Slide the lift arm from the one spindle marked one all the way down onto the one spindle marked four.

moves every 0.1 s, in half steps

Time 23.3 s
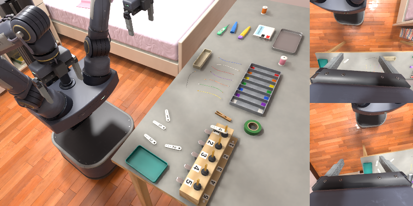C550 R420635380500600500561500579110e351608399 L476635461500600500561500579110e435608519

R498498501 L498498501
B504499496
B515497486
B530493472
B544489460
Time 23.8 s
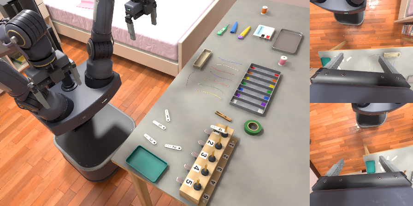C550 R419634371500600500566500576110e352608395 L480635449500600500566500576110e440608512

B554487452
B559485446
B559485445
B554486450
B546489458
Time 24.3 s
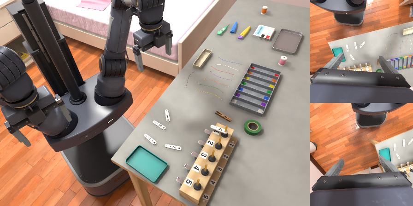C550 R416635339500600500578500562110e354608375 L491635404500600500578500562110e462608474

B535492468
B519496482
hold
hold
hold
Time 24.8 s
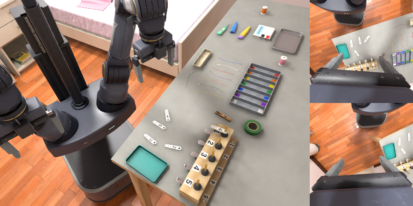C550 R414634332500600500581500559110e354608369 L491635394500600500581500559110e468608461

hold
hold
hold
L501500502500500500492
L517508494499496498500
L538516486498494497476
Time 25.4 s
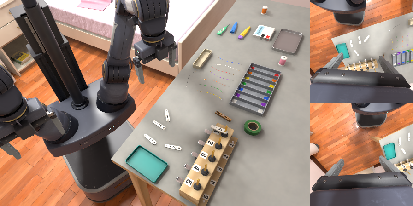C550 R415635331500600500581500559110e354608369 L493635393500600500580500560110e468608460

L561528477494490494500
L577536472493486493472
L588544467492484491500
L595550463492482491478
L597554464492482491500
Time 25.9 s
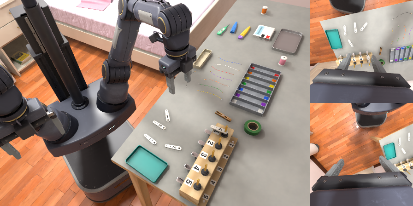C550 R415635331500600500581500559110e354608369 L512645385506600495573499569054e472610453

L597558464491482489483
L596562465491482489500
L593566464489482490500
L585572466489482490500
L577576472491482489500
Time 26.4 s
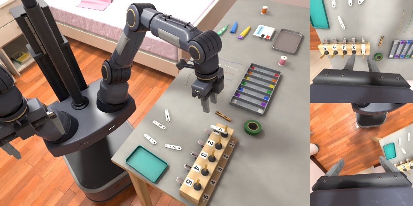C550 R415635331500600500581500559110e354608369 L536662375515598489561499579037e480615443

L559576478492484491500
L540568485493486493500
L521552492
L508536498
L502520499
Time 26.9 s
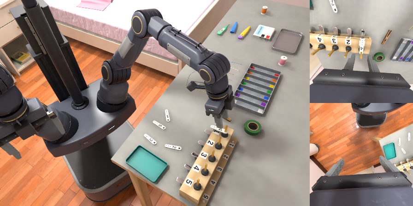C550 R415635331500600500581500559110e354608369 L546678371521597487553500585037e484618440

L498508501
L498502501
hold
hold
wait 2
L497496502
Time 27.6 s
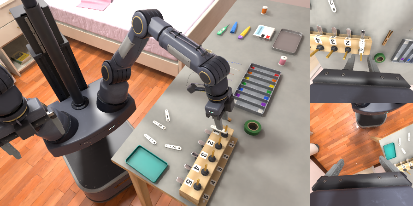C550 R415635331500600500581500559110e354608369 L546679371521597487553500585037e484618440

hold
hold
hold
L498512501
L499526498500500500496
L500538500
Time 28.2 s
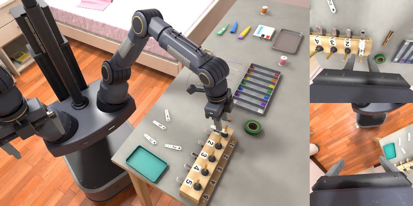C550 R415635331500600500581500559110e354608369 L546682371521597487553500585037e485618440

L500540500500500500491
L498536501
L498528501
L498518501
L498512501
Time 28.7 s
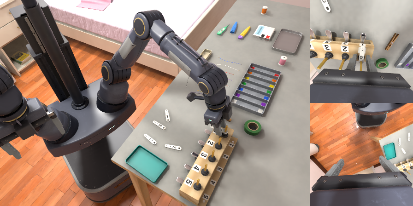C550 R415635331500600500581500559110e354608369 L546690371521597487553500585028e486619439

hold
L499500503500500500497
hold
hold
hold
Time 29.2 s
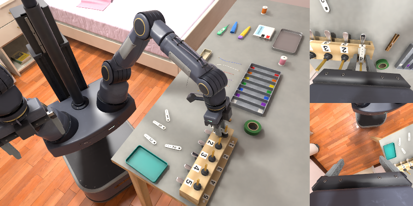C550 R415635331500600500581500559110e354608369 L546691371521597487553500585025e486619439

L498498501500500500475
hold
hold
hold
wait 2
L498492501503500505500
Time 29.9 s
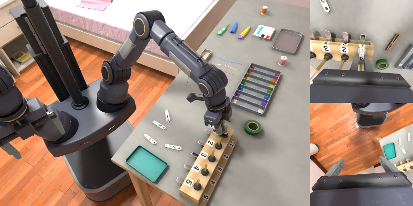C550 R415635331500600500581500559110e354608369 L546691371521597487553500585014e486619439

L498486501507502512500
L498476501507502512500
L498470501505500509500
L498464501
L498460501
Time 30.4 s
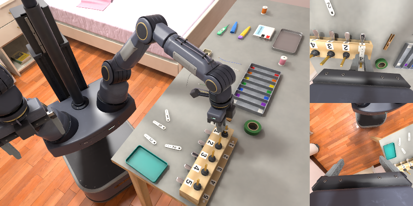C550 R415635331500600500581500559110e354608369 L546686371513599492554500584014e488621436

L498458501
L497458499
L493466493
L486474481
L474484462
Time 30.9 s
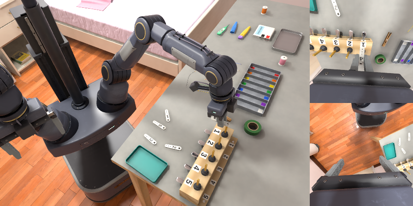C550 R415635331500600500581500559110e354608369 L545677369513599492554500584014e487621434

L464488445
L452494426
L445496414
L442500409
L443500411
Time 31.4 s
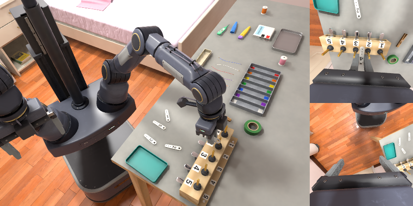C550 R415635331500600500581500559110e354608369 L533675351513599492554500584014e484625422

L450502423
L460506438
L472512458
L483514473
L493514488
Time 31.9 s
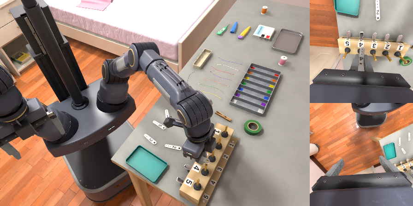C550 R415635331500600500581500559110e354608369 L524677336513599492554500584014e481631410

L496512498
L499510503
L499506503
hold
hold
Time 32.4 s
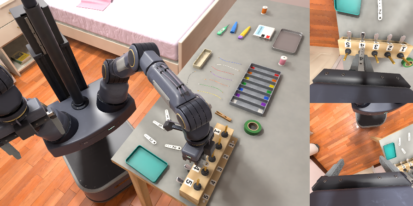C550 R415635331500600500581500559110e354608369 L524680336513599492554500584014e481631410

hold
hold
hold
L500500504
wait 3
L498500501
L499502503
L499504503
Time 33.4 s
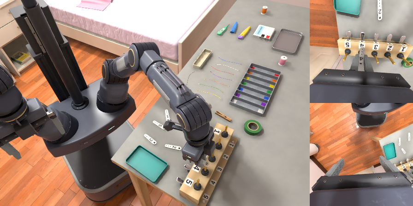C550 R415635331500600500581500559110e354608369 L524680336513599492554500584014e481630411

L499506503
L498506501
L498506501
L499504503
L499502503
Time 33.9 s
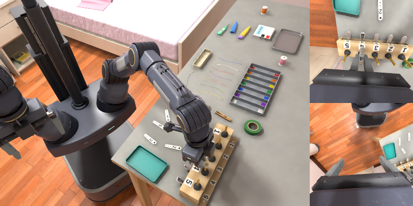C550 R415635331500600500581500559110e354608369 L524682336513599492554500584014e481630411

hold
hold
L498508501
L498520501
L499528503
L499530503
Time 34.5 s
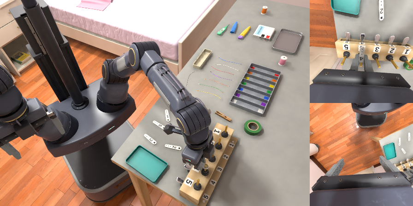C550 R415635331500600500581500559110e354608369 L524685336513599492554500584014e481630411

L499524503
L498520501
L498514501
L498508501
hold
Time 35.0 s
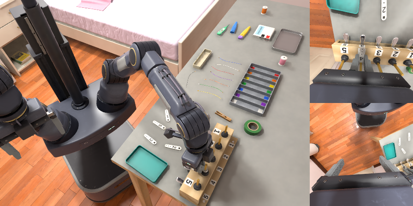C550 R415635331500600500581500559110e354608369 L524691336513599492554500584014e482630412

L498500501
hold
hold
L499500503500502500516
hold
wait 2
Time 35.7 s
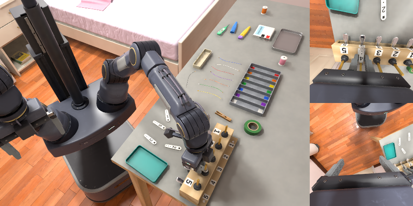C550 R415635331500600500581500559110e354608369 L524691336513599492554500584027e482630412

hold
hold
L498488501500500500507
L498472501
L493448504
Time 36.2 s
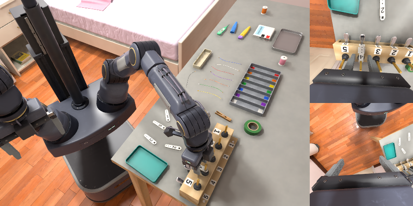C550 R415635331500600500581500559110e354608369 L524688336513599492554500584037e481630412

L486426508
L476412515
L466408521
L460414527
L458430528
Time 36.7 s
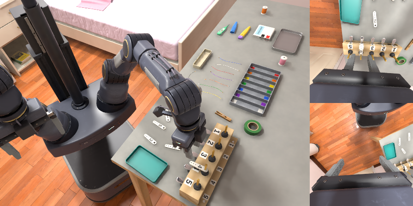C550 R415635331500600500581500559110e354608369 L517668340514599491554500584037e477625415

L464450525
L471470518
L484484512
hold
hold
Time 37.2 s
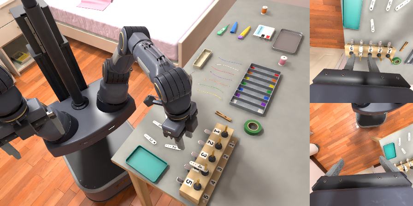C550 R415635331500600500581500559110e354608369 L511661344513599492554500584037e474620419

hold
hold
hold
hold
hold
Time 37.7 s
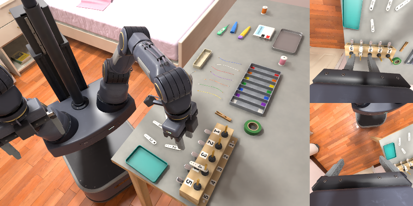C550 R415635331500600500581500559110e354608369 L511661344513599492554500584037e474620419

hold
hold
hold
hold
hold
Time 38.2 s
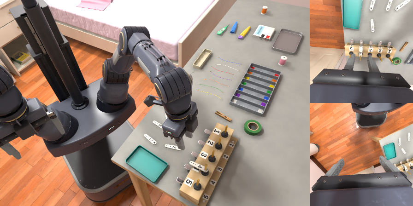C550 R415635331500600500581500559110e354608369 L511661344513599492554500584037e474620419

done
